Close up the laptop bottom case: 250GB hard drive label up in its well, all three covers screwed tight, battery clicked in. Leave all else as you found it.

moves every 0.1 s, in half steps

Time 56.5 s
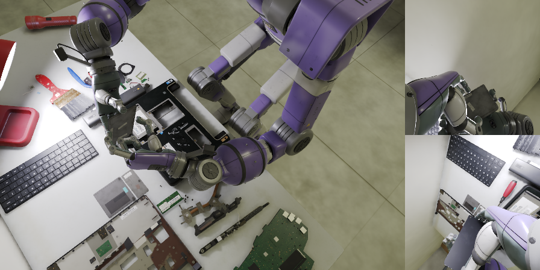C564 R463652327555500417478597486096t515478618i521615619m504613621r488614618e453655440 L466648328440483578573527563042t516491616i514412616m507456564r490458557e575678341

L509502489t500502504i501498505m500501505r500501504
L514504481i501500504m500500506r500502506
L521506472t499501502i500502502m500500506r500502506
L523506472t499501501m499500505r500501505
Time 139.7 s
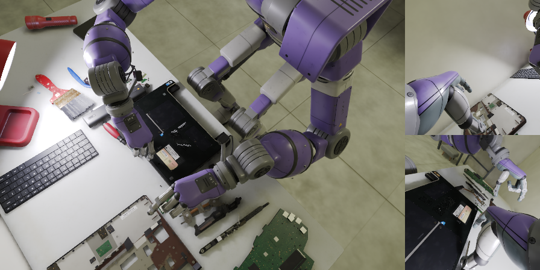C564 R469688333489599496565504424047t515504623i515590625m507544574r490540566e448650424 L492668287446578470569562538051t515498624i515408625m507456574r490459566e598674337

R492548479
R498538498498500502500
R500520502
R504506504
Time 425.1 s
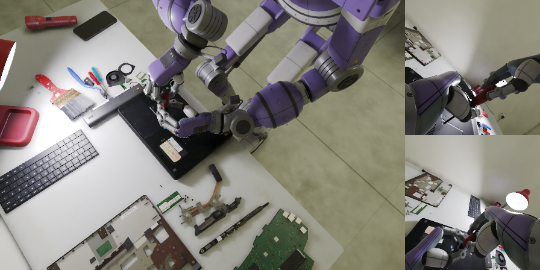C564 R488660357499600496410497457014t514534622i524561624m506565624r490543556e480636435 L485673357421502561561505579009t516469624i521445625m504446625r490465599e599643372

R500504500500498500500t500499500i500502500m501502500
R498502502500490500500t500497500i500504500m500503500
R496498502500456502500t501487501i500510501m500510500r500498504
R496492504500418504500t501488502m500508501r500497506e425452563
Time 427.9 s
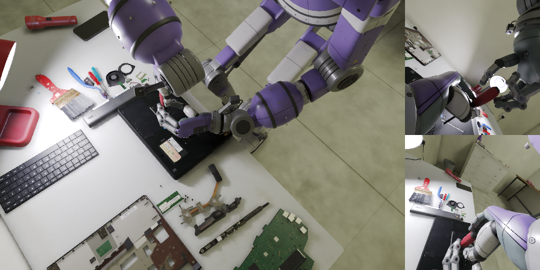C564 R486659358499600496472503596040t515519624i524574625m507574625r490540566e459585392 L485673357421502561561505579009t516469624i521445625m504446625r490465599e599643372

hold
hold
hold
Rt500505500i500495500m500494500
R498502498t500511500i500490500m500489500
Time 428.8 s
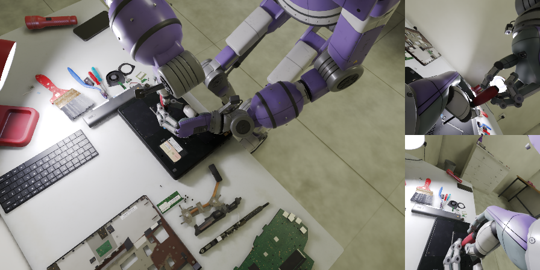C564 R486659357499600497472503596021t515529624i524565625m506565625r490540566e459586391 L485673357421502561561505579009t516469624i521445625m504446625r490465599e599643372

R500504500t505537483i498481493m499480491
R500504500t504536482i498482493m499480491r500500497
R500506500t504536481i497482492m499480490r500500497
R500508500500502500500t503531484i497485494m500482491
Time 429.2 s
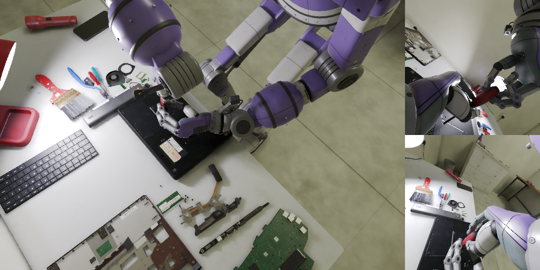C564 R486660357500600497473503596011t516535623i524561624m503562624r490540561e459586391 L485673357421502561561505579009t516469624i521445625m504446625r490465599e599643372

Rt504534482i497483493m502480490r500500497
R502506500r500501497
hold
R502506500498502500500t506532484i496487495m494480491r500501498
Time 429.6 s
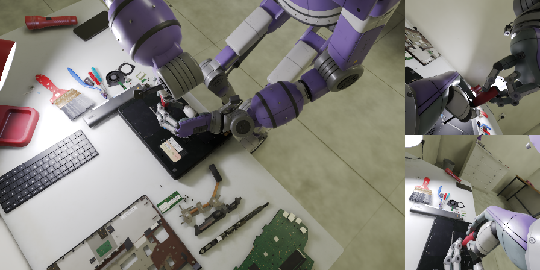C564 R486660357500600497473503596010t511535622i525558623m512564624r490541558e459586391 L485673357421502561561505579009t516470624i521445625m504446625r490465599e599643372

R502506500t508528487i497491497m494482493r500501498
Rt510525489i497493497m495483493 Lt500501501
R502506500500500500500t509523490i498493497m498482492r500501499
Rt508521491m498483493r500501499
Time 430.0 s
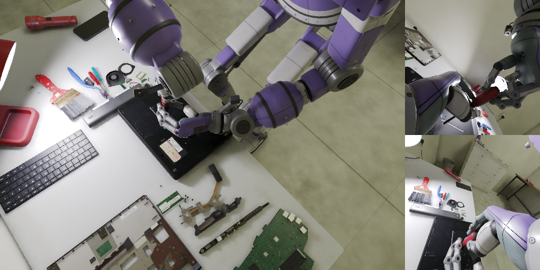C564 R486660357499600496474504597011t514535623i524560624m507564625r490542556e459586392 L485673357421502561561505579010t516471625i521445625m504446625r490465599e599643372

Rt505522491 Lt500499500
Rt503526488i498487495m499483492
Rt502530486i498485495m500483492
R500506500500508500500t502531484i498485494m500482491
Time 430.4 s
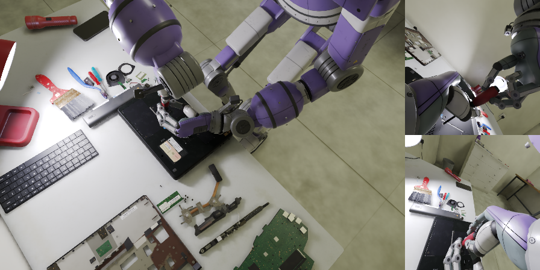C564 R487660357499600496474503597011t518535623i524560624m505562624r490543555e459586392 L485673357421502561561505579010t516470625i521445625m504446625r490465599e599643372

R498506502500546498500t501532484i497485494
R496506502498586496500e483518528
R496506504498608496500
R498506504498612496500t501530485i498486494m501483492
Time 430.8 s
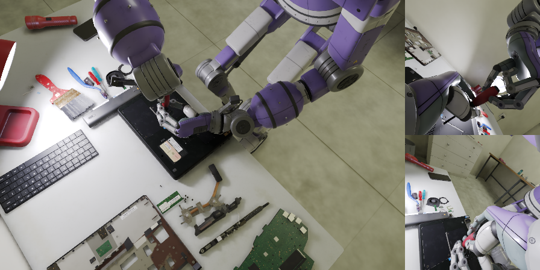C564 R486660358499600496525504597010t518535623i523560624m504561624r490543555e456589397 L485673357421502561561505579009t516470625i521445625m504446625r490465599e599643372

R498506504499616494500e465522569
R498506502499614494500t500529486i498487495
R498506502500614496500e465516589
R500506504500612496500
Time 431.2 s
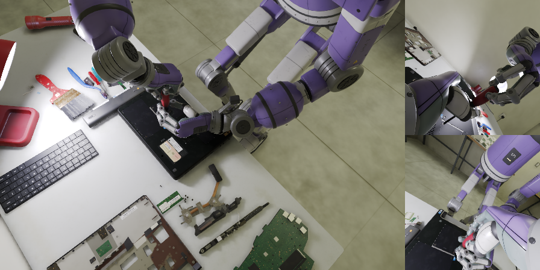C564 R486660358499600496588502547011t517535623i524559624m506562624r490543555e449593413 L485673357421502561561505579009t516470625i521445625m504446625r490465599e599643372

R500506502498614496500t501528487i498489496m499483492e473510604
R500506502499616494500
R502506502499612494500t501527488m500484493e486500599
R502506502498612496500
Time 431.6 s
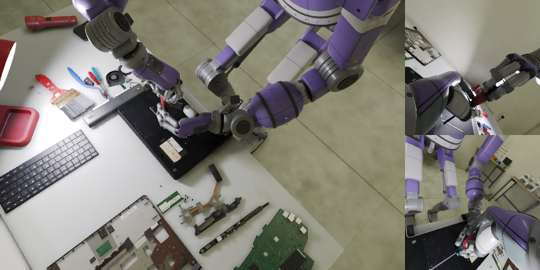C564 R486660358499600496595499468011t516535623i523559624m505562624r490543555e444594433 L485673357421502561561505579009t516470625i521445625m504446625r490465599e599643372

R504506502498604496500
R506506503498596496500e517538572
R508506501498596496500t501527488i498491497e539580570
R504506500500600496500t501526489e553594558
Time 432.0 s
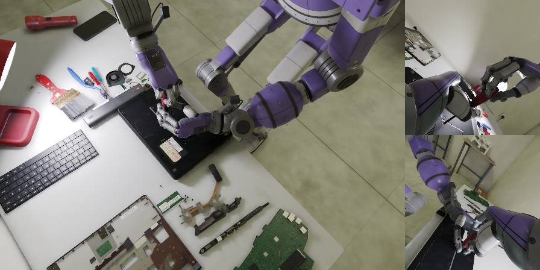C564 R487660358499600496557497418011t515534623i524559624m506562624r490543555e448601448 L485673357421502561561505579009t516470625i521445625m504446625r490465599e599643372

R502506498500606496500t501525489
R500506496498610496500
R500506496498614498500
R498506496498616498500e579592458
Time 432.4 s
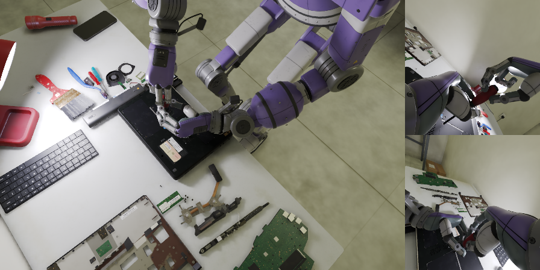C564 R488660358500600496474496403011t515534623i523559624m506563624r490543555e460620451 L485673357421502561561505579009t516470625i521445625m504446625r490465599e599643372

R500506496500616496500
R500506496500614496500
R500506498500598498500e582556426
R502506500502556500500
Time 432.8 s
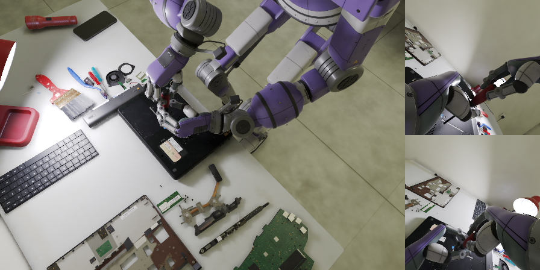C564 R488660357500600495417497445011t515534623i523559624m506563624r490543555e478635437 L485673357421502561561505579009t516470625i521445625m504446625r490465599e599643372

hold
R500506502502504500500
hold
R500500500500500500500
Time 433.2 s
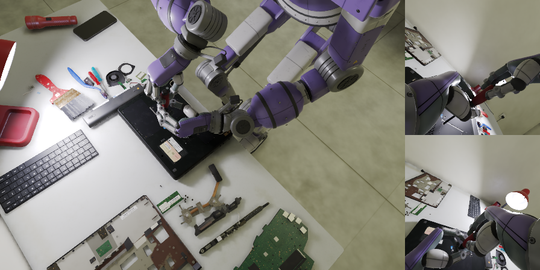C564 R488660357499600496409497458011t515534623i523559624m506563624r490543555e480636435 L485673357421502561561505579009t516470625i521445625m504446625r490465599e599643372

hold
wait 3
R500504500t500514496i499495499m500492497
R500506500500498500500t500501500i500499500m500499500
Rt500499500i500501500m500501500
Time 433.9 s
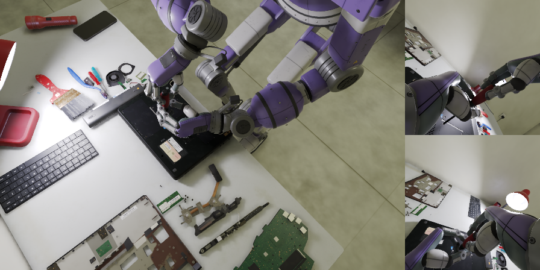C564 R488660357499600495410497457013t515533624i524559624m506563625r490543555e480636435 L485673357421502561561505579009t516470625i521445625m504446625r490465599e599643372

R500506502502498500500t500499500i500502500m500502500
R500504502t500499500i500503500m500502500
R500500502500492500500t500498500i500503500m500502500
R498496502500456500500t500489500i500510500m500509500r500499504
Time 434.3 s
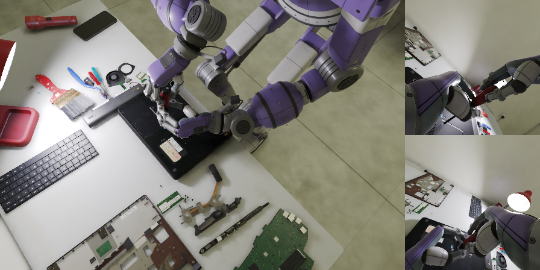C564 R488661357499600496413497452019t515531623i524563624m506566625r490543555e479636436 L485673357421502561561505579009t516470625i521445625m504446625r490465599e599643372

R496494504500416502500t500488500i500511501m500510500r500499505e425450563
R493490505500394504500t500491501m500506501r500499506
R495490508500390504500i500504501r500499506
R497492506500386502500i500502500r500499505e420406554
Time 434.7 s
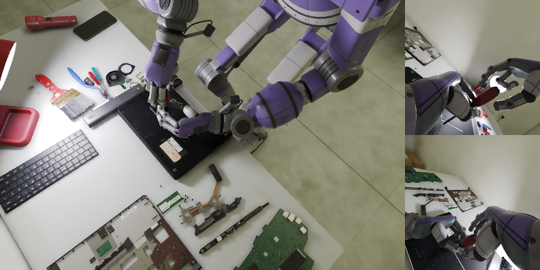C564 R487659358498600496470496405039t515520624i524573625m506574626r490541563e463623449 L485673357421502561561505579009t516470625i521445625m504446625r490465599e599644372

R498496502502388502500r500499504e427404529
R498496500500392502500
R498498500500396502500
R496498498500400500500e456432461
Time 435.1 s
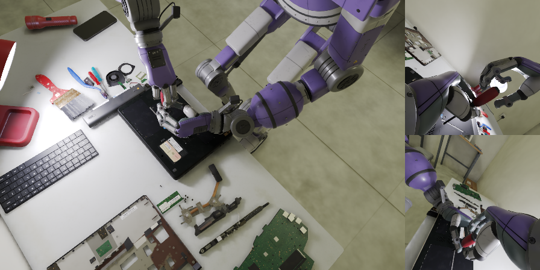C564 R487659359498600497546498411039t515520625i524574625m506574626r490540566e450605451 L485673357421502561561505579009t516470625i521445625m504446625r490465599e599643372

R496496498500404500500
R496496496500402502500
R498498496500394502500
R500498496500386502500
